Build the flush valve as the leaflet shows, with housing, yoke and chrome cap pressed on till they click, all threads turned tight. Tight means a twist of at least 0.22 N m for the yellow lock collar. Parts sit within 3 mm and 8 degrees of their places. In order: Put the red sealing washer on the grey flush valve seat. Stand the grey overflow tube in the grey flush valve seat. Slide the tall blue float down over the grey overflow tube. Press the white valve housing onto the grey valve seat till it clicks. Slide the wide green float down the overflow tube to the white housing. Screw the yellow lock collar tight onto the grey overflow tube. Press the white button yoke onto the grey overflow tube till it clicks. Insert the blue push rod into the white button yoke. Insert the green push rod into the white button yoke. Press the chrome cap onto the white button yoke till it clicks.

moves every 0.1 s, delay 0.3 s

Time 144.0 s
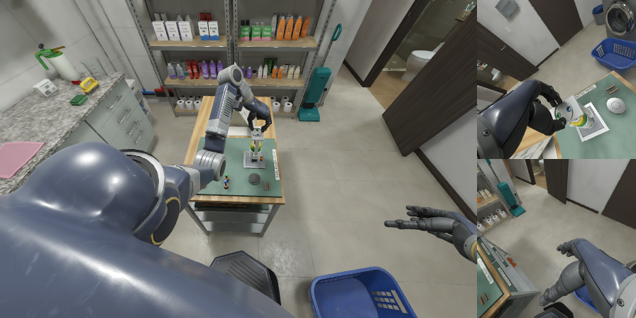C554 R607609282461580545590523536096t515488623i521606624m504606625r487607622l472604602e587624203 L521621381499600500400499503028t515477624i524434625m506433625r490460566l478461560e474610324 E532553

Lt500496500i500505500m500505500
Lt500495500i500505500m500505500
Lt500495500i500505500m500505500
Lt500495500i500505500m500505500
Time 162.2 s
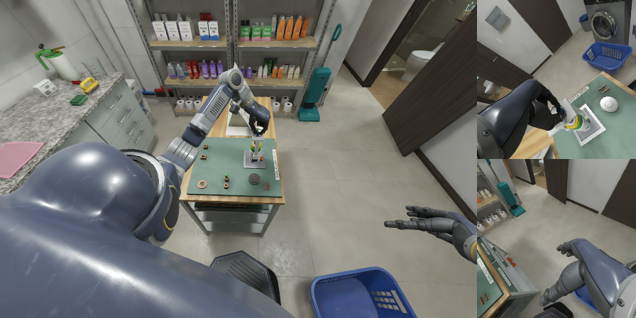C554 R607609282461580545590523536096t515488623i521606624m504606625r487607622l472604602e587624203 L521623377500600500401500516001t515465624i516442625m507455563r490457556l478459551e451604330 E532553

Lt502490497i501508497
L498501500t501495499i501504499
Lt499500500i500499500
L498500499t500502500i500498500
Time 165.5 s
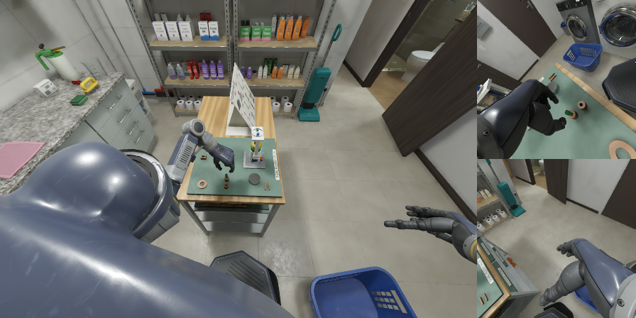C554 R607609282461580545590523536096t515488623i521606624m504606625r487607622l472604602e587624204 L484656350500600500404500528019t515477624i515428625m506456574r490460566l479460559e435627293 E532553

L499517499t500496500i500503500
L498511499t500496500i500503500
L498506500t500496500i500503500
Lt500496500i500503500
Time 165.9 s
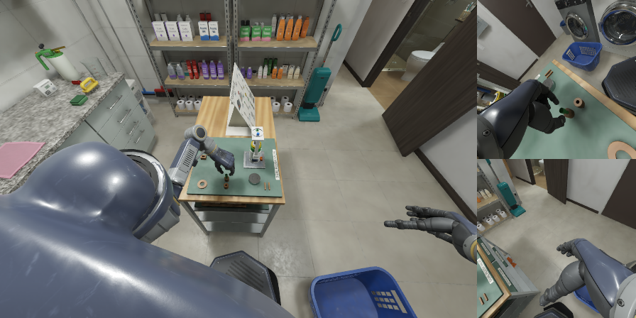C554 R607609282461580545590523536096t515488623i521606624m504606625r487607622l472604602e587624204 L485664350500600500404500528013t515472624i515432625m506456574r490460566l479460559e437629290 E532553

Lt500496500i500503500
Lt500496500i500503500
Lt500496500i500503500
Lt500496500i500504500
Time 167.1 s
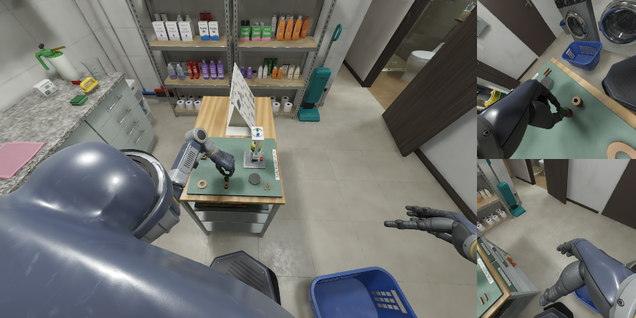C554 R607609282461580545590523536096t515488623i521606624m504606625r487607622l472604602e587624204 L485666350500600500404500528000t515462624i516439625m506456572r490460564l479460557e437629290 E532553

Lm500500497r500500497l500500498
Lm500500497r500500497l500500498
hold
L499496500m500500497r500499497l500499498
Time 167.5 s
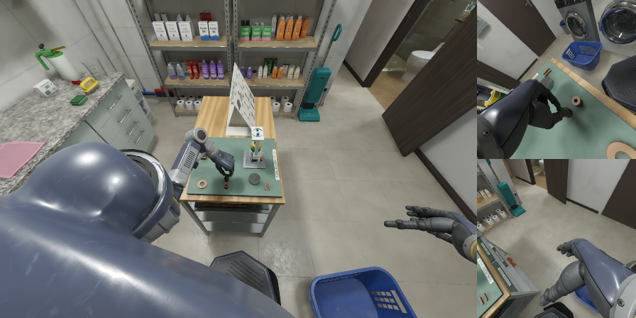C554 R607609282461580545590523536096t515488623i521606624m504606625r487607622l472604602e587624204 L485666350500600500404500528000t515462624i516439625m506456569r490460561l479459555e437629290 E532553

L499490500
L498481499m500500497
L498472499m500499498r500499499l500499499e492493513
L499462499
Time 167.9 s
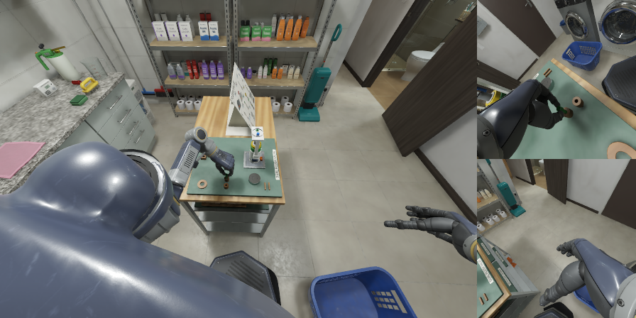C554 R607609282461580545590523536096t515488623i521606624m504606625r487607622l472604602e587624204 L485664350500600500404500528000t515462624i516439625m507456565r490459558l479459552e437629290 E532553

L499455500
L502453503r499498499
L506455507499501500500e485477535
L514460515e488471542
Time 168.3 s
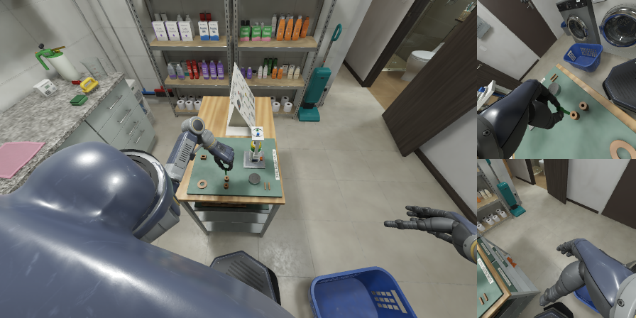C554 R607609282461580545590523536096t515488623i521606624m504606625r487607622l472604602e587624204 L485647351500600501404500528000t515462624i516439625m507455563r490458556l478458551e433625296 E532553

L521466523e501471544
L527470527
L529471529
L529471529501501499500
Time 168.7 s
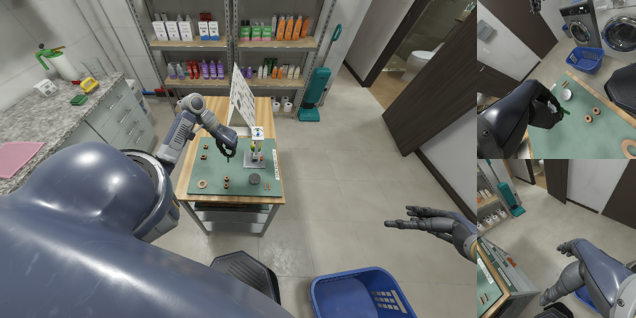C554 R607609282461580545590523536096t515488623i521606624m504606625r487607622l472604602e587624204 L491629357499600500404499529000t515462624i516439625m507455563r490457556l478458551e430614313 E532553

L529471529
L529471529
L529472529
L527476527500501500500e531462526
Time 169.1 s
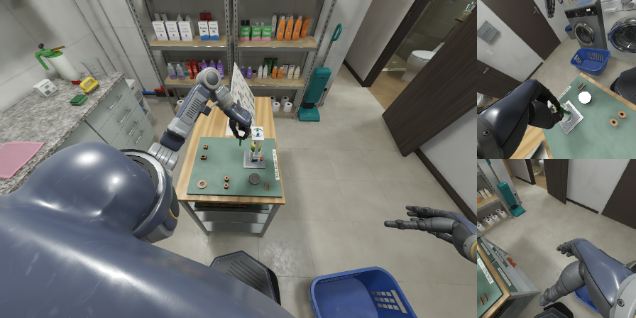C554 R607609282461580545590523536096t515488623i521606624m504606625r487607622l472604602e587624203 L503617368500600500404500530000t515462624i516439625m507455563r490457556l478458551e435605325 E532553

L524482524
L516497518
L509513510
L502517504
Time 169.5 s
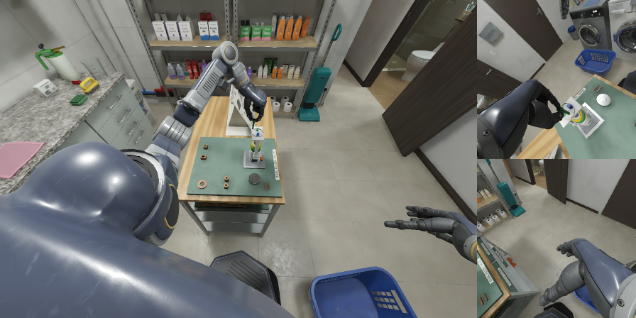C554 R607609282461580545590523536096t515488623i521606624m504606625r487607622l472604602e587624203 L518605382499600499405500531000t515462624i516439625m507455563r490457556l478458551e450586340 E532553

L498514500
L498508499
hold
hold
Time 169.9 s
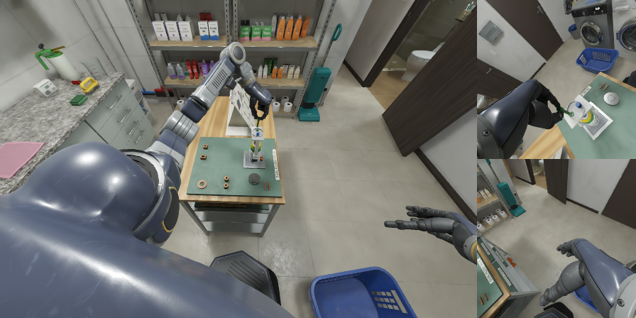C554 R607609282461580545590523536096t515488623i521606624m504606625r487607622l472604602e587624203 L521610385500600499405500530000t515462624i516439625m507455563r490457556l478458551e453586340 E532553

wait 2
L498501498
L499502498
L499503498
L499505498
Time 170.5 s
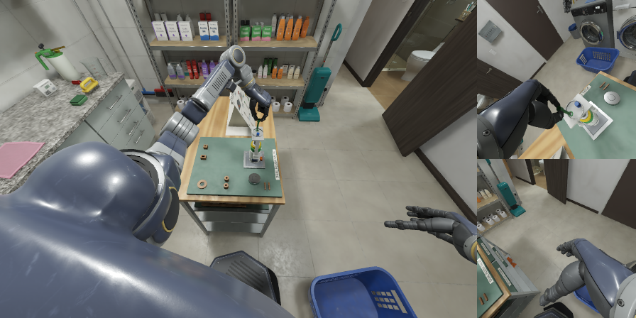C554 R607609282461580545590523536096t515488623i521606624m504606625r487607622l472604602e587624203 L521611385500600500405500530000t515462624i516439625m507455563r490457556l478458551e453587340 E532553

L498506499
L498505499
L498505499
L498506499
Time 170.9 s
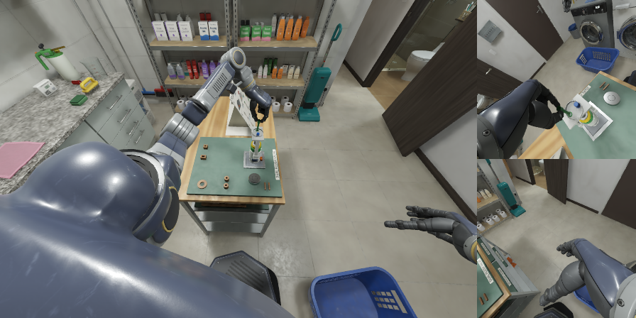C554 R607609282461580545590523536096t515488623i521606624m504606625r487607622l472604602e587624203 L521613385500600500405500530000t515462624i516439625m507455563r490457556l478458551e453588339 E532553

L498506499
L498505499500500499500
L498505499
L498505499500500499500
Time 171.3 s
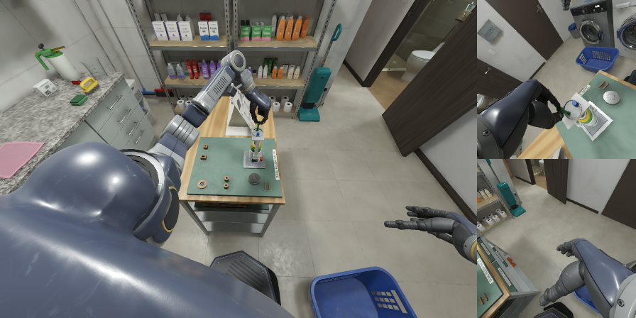C554 R607609282461580545590523536096t515488623i521606624m504606625r487607622l472604602e587624203 L521615385500600500405500530000t515462624i516439625m507455563r490457556l478458551e453589339 E532553

L497505499500500499500
L497505499500500498500
L498506499
L498506499500500499500
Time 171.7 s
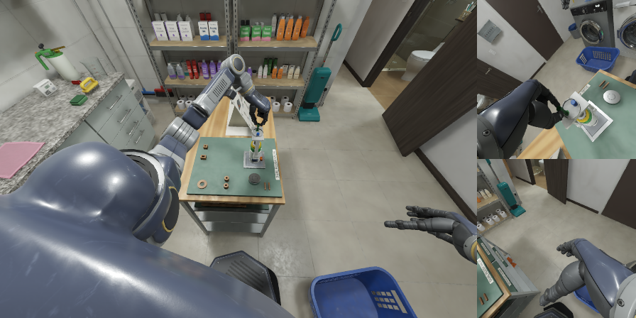C554 R607609282461580545590523536096t515488623i521606624m504606625r487607622l472604602e587624203 L521617385501600500405501530000t515462624i516439625m507455563r490457556l478458551e453591338 E532553

L498505499500500499500
L497505500
L497505499500500499500
L498505499
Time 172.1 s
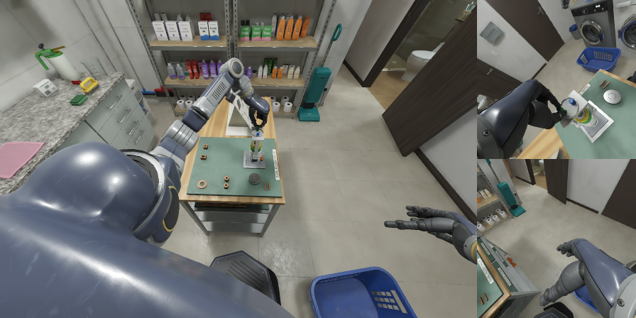C554 R607609282461580545590523536096t515488623i521606624m504606625r487607622l472604602e587624203 L521620385503600500405503530000t515462624i516439625m507455563r490457556l478458551e452593337 E532553

L498505499500500499500
L498504499
L498502499500500499500
hold
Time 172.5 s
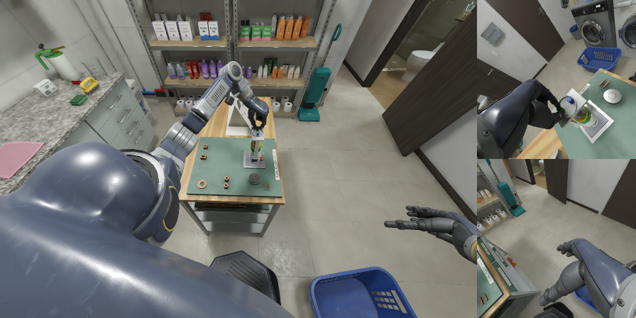C554 R607609282461580545590523536096t515488623i521606624m504606625r487607622l472604602e587624203 L521622385504600499405504530000t515462624i516439625m507455563r490457556l478458551e452594336 E532553

hold
L498501499t500493498i501508498
Lt500498499i500503499
L498500499t500501500i500499500
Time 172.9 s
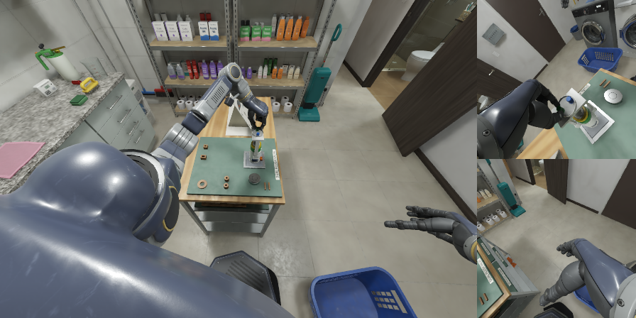C554 R607609282461580545590523536096t515488623i521606624m504606625r487607622l472604602e587624203 L521623385505600500405505530000t515462624i516439625m507455563r490457556l478458551e452595336 E532553

L498498499t500502500i500498500
L498496499t500504500i500497500
L498494499t500504500i500496500
L499488499t500507500m500502503r500502504l501502503e503489506
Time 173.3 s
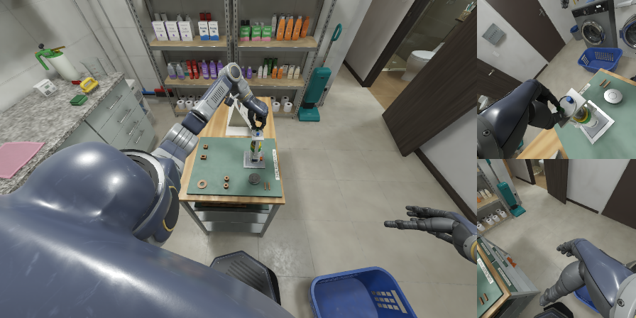C554 R607609282461580545590523536096t515488623i521606624m504606625r487607622l472604602e587624203 L521623385505600499405505530002t515463624i515437625m507455563r490457556l478458551e451595336 E532553

L499483499i500499500m500501503l500501503
L498485499t500504501m500502508r500502506l501502505
L498489499t500502501m500500506l500501503
L498494499m500500503r500500504
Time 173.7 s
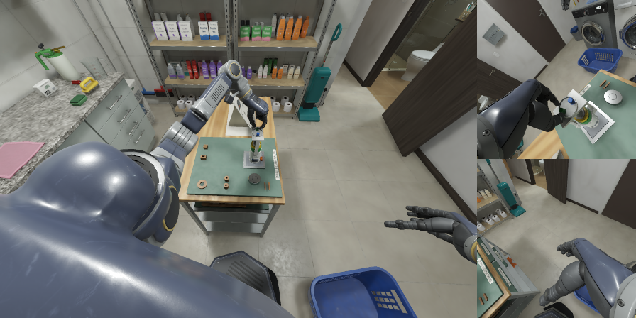C554 R607609282461580545590523536096t515488623i521606624m504606625r487607622l472604602e587624203 L521620385505600499405505530008t515468624i515434625m507455564r490457557l478458552e451593337 E532553

Lt500501500m500500502r500500502l500500502
Lm499500502r500500502
Lr500500502
Lm500500502l501500502
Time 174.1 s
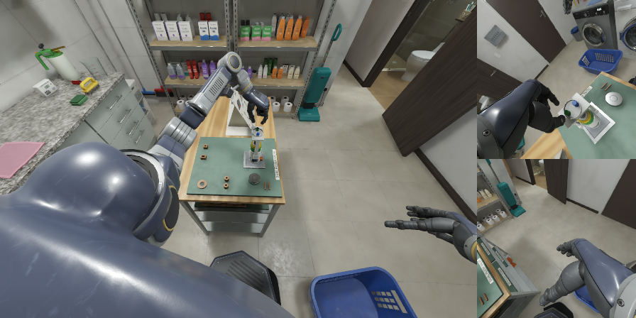C554 R607609282461580545590523536096t515488623i521606624m504606625r487607622l472604602e587624203 L521614385505600499405505530012t515472625i515434625m507457571r490459563l478460556e451590338 E532553

Lt500504501i500494502m500500506
Lt500516502i501481502m499497521
Lt500529501i504471501m498476543l500501501
Lt501533497i504471497m498445544
Lt501523496i507480496m500445527
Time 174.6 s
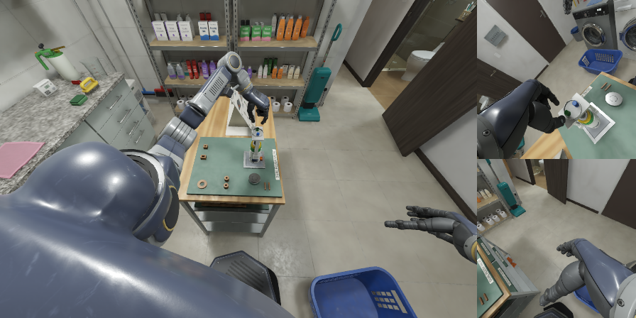C554 R607609282461580545590523536096t515488623i521606624m504606625r487607622l472604602e587624203 L521614385505600499405505530017t515475625i515429627m506457577r490459566l479460559e451590338 E532553

Lm502462507
Lm502484500
hold
hold
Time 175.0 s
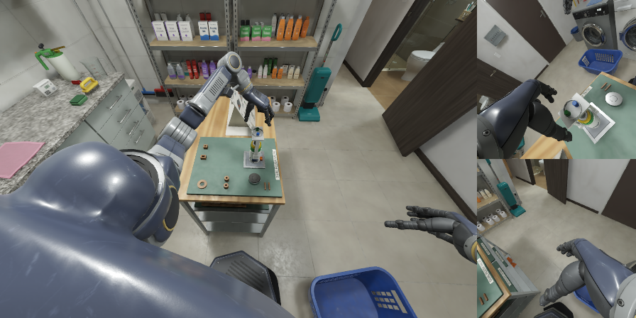C554 R607609282461580545590523536096t515488623i521606624m504606625r487607622l472604602e587624203 L521614385505600499405505530093t515510624i522399626m505403626r490459566l478461560e451590338 E532553

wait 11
Lt500498501i500501500m500501500
L498500498499498500500t500491502i500505501m500505500
L498500495499495500500i500504500
L498501492498490500500i500500499m500504500
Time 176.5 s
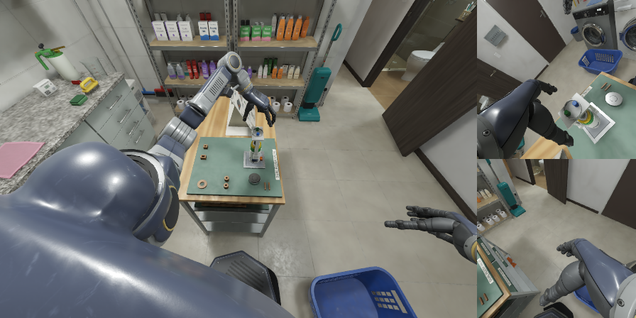C554 R607609282461580545590523536096t515488623i521606624m504606625r487607622l472604602e587624203 L521614385505600499405505530096t515512623i524396625m506394626r490459566l478461560e451590338 E532553

L497501490497486499500m500504500
L497501489496483499500i501496498m500504500
L497501488496483500500t499501500i501493498m501500500
L498501487496483500500t500487501i500499500m500506500r500500499l501499499
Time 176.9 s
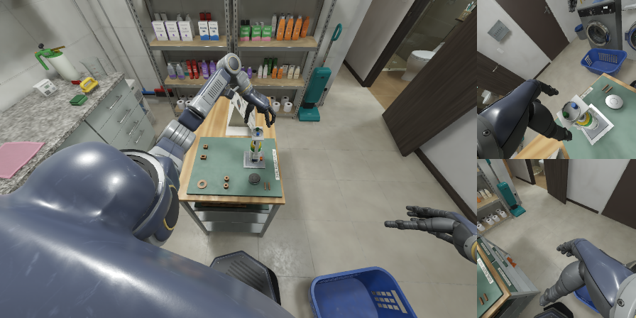C554 R607609282461580545590523536096t515488623i521606624m504606625r487607622l472604602e587624203 L521615383505600497402505519086t516503625i523405627m506399626r490459566l478461560e448595335 E532553

L498501487496483500500t500500499i500495498m500502499r500501500
L497501488496483500500t500503499i500497498m500501500
L497501488496483499500i500497498r500500501e495509491
L497502488496482499500
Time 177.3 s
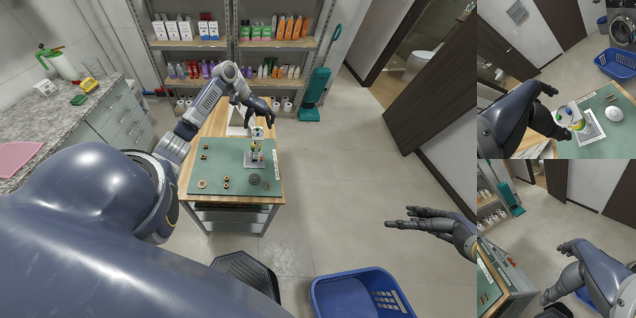C554 R607609282461580545590523536096t515488623i521606624m504606625r487607622l472604602e587624203 L520615377506600493400506492078t515497626i523404627m506404625r490459565l479461559e444602330 E532553

L497502487495482500500
L498501487496483500500i501496498
L498501486496483500500t500490501i500496499m500505500r500500499
L497502481496483499500t501472500i500505501m500514499r500500497l500500498
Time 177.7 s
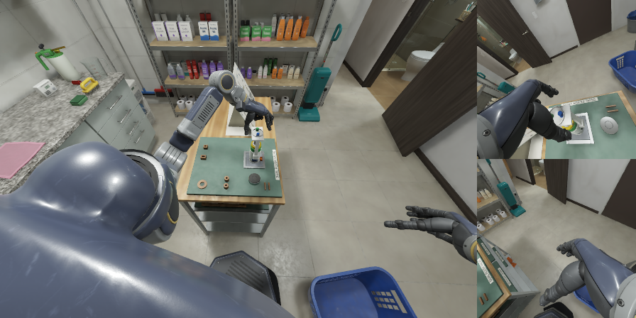C554 R607609282461580545590523536096t515488623i521606624m504606625r487607622l472604602e586624203 L520616373509599489405505469084t515503624i523404627m506403625r490460566l479460559e441607326 E532553

L496503477497483498500t500502500i500496498m500499500r500500501l500501501
L495503473497483497500i501495498r500500501
L495504470497483497500l500500501e501517480
L496509472497483497500t500506499
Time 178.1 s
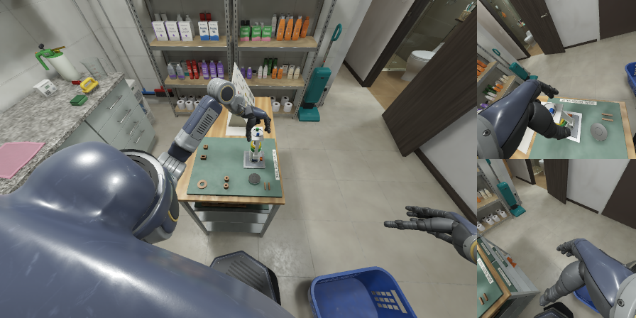C554 R607609282461580545590523536096t515488623i521606624m504606625r487607622l472604602e586624203 L520616364514598486419503442062t515486625i523407628m506412625r490460564l479460558e440615318 E532553

L497515477497483497500i500496498
L497526485497483497500i500495498
L497537493497483497500t501484502i500499500m500508500r500500499l500500499
L497544497498484497500t501468500i500508501m500516499r500500497l500500497
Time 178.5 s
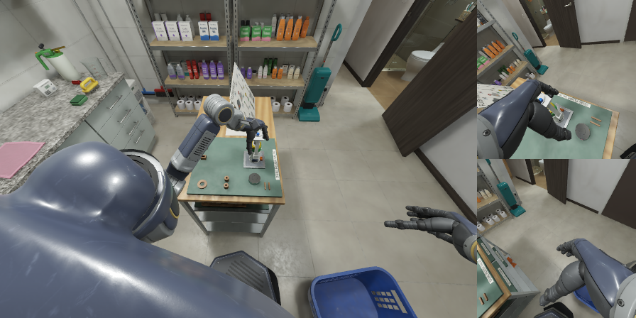C554 R607609282461580545590523536096t515488623i521606624m504606625r487607622l472604602e587624204 L519619353523597487438504422083t515503625i524405627m506404626r490460566l479461559e441624305 E532553

L497548498498484497500t502462496i499513501m500518498l501500497
L497549498497483497500t499516498i500494498m500491500r500500501l501500501
L498548499498483498500t499528500i501490497m500485501
L497545499498485498500t499520499i501499497m500495500l500500502
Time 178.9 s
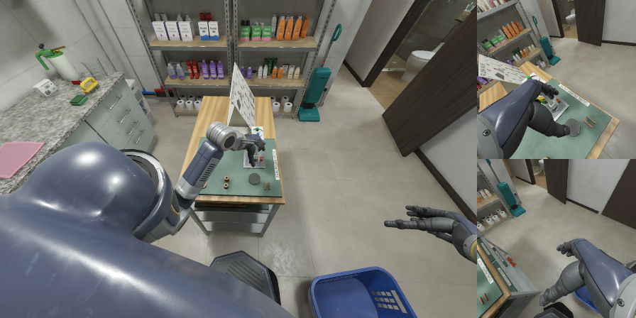C554 R607609282461580545590523536096t515488623i521606624m504606625r487607622l472604602e587624204 L519633350530595490457503410063t516488626i523407628m506412625r490460565l478461558e446632287 E532553

L497541498498488498500t500510499i500498499m500496500r500500501l500500501
L497530499499492498500e514497481
L498518499500496499500
L498508499i500499500
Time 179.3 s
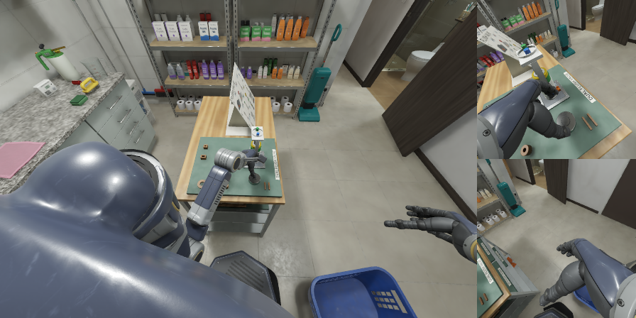C554 R607609282461580545590523536096t515488623i521606624m504606625r487607622l472604602e587624204 L518654350535593494481501402076t515498625i524406626m506406625r490460566l479461559e459635263 E532553

hold
hold
hold
hold
